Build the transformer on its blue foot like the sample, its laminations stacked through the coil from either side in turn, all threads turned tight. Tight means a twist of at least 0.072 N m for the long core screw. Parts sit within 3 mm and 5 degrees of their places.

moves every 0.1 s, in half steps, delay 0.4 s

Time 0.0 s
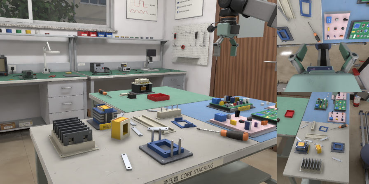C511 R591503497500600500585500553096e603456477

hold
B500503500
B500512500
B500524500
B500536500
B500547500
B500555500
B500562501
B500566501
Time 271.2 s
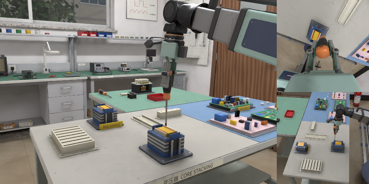C511 R524525444491599505547500588032e542475421

R500506500499534499500
R500508500499550499500
R500508500499556499500
R500508500500558500500
R500508500500558500500
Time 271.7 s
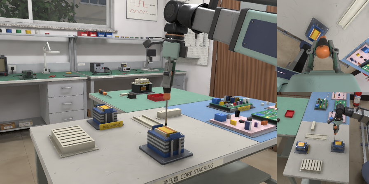C511 R524525444490599504539500592032e542475421

R500508500500560500500
R500508500499560499500
R500508500499560499500
R500508500499558499500
R500508500499548499500
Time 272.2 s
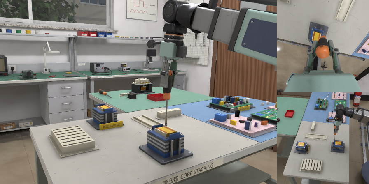C511 R524525444492599507568500573032e541475420

R500508500499538499500
R500508500500528500500
R500508500500524500500
R500508500500522500500
R500508500499522499500
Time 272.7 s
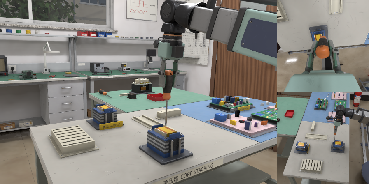C511 R524525444495599510590500543032e539475419

R500508500499524499500
R500508500499524499500
R500508500500524500500
R500508500500522500500
R500508500500522500500
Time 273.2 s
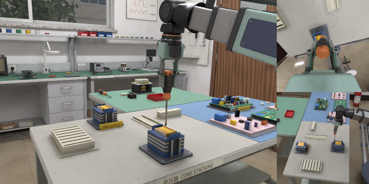C511 R523525444497599510596500528032e539475418

R500508500499522499500
R500508500499522499500
R500508500499524499500
R500508500500524500500
R500508500500524500500
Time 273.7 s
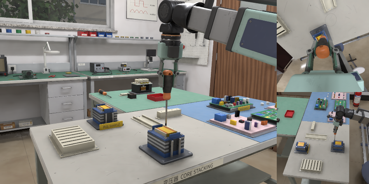C511 R523525444498599511599500515032e538475418

R500508500500522500500
R500508500499522499500
R500508500499522499500
R501508501499524499500
R500500500500496500500
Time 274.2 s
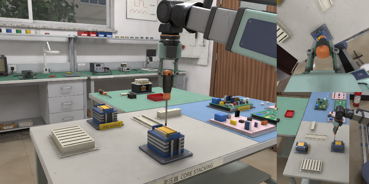C511 R523525444500599511600500502032e537475418

hold
hold
hold
hold
R500500500500496500500
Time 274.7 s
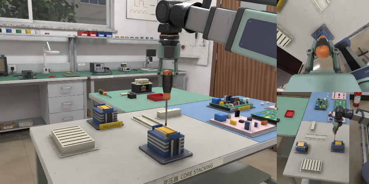C511 R523525444501599511600500491032e536475418

R501500501499492501500
R501496501499490501500
R500490500500484500500
R501482499500452500500
R501476499500414500500
